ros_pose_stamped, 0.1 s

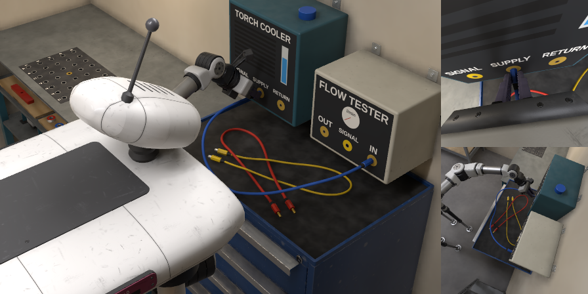R 815 456 1108, 73 3 -68, 4 -100 0, 15. Base. Camera -299 -837 2143, 49 65 -58, 79 -62 -2
pose: {position: {x: 0.8152, y: 0.4560, z: 1.1082}, orientation: {x: -0.917, y: -0.017, z: -0.398, w: 0.007}}
gripper: {position: 0.0149}
base: {forward: 0.0000, left: 0.0000, turn_left: 0.000}

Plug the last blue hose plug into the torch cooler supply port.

gripper: {position: 0.0317}
base: {forward: 0.0002, left: 0.0000, turn_left: 0.000}
